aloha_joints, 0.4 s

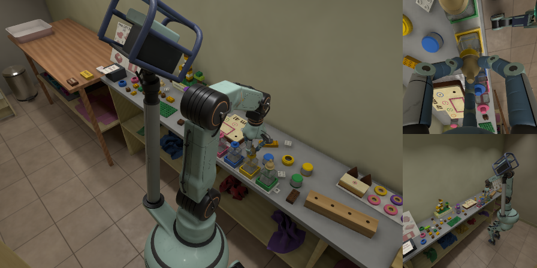R joints -11 -9 123 -2 56 -128, 312 57 160, 0 0 -100, -76 64 0, 28, tips 0 -21 146, 20 11 146, -20 11 146. Torso joints 215. Base. Camera -363 -451 1001, 46 58 -67, 76 -65 -5
[-0.186, -0.157, 2.145, -0.040, 0.978, -2.235, 0.19, 0.000, -0.021, 0.146, 0.020, 0.011, 0.146, -0.020, 0.011, 0.146, 0.215, 0.000, 0.000, 0.000]

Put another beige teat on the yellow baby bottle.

[-0.183, -0.140, 2.152, -0.038, 0.956, -2.238, 0.18, 0.000, -0.020, 0.146, 0.018, 0.011, 0.146, -0.018, 0.011, 0.146, 0.215, 0.000, 0.000, 0.000]
